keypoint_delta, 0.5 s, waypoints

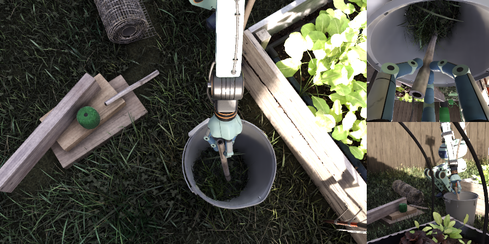R 125 944 201, 6 89 -44, 95 -19 -25, 14, tips 0 -19 146, 9 7 144, -11 10 144. Camera 1222, 0 96 29, 100 0 0

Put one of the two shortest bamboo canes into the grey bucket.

R513542509498494491472501497t499506498i501500501m504492497
